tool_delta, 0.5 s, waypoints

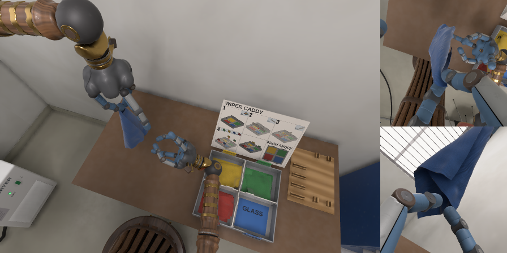R -137 796 353, -87 -40 29, 32 0 95, 10, tips 0 -16 177, 144 0 159, 0 13 176, -143 0 160. L -213 529 367, -1 100 0, 67 0 74, 0, tips 0 9 179, 115 0 177, -2 -7 178, -116 0 177. Base. Camera 1090, 0 88 48, 100 0 0

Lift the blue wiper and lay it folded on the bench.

R509475531501520500510t500496502i502500498m500506503r497500498 L508495476500500536501t500469477i500500500m502540466r500500500 B500500500
